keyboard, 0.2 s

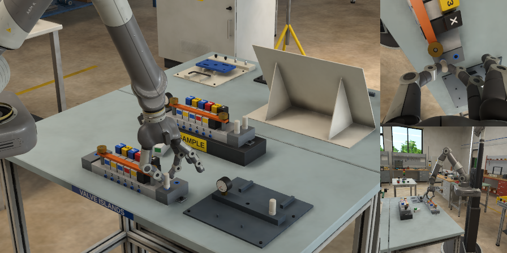R -88 853 1543, 11 99 5, 87 -12 47, 9, tips 0 -15 175, 30 96 176, 0 17 177, -30 94 176. Base. Camera 938, -1 42 91, 100 2 0

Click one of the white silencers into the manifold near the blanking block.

> f5 x9
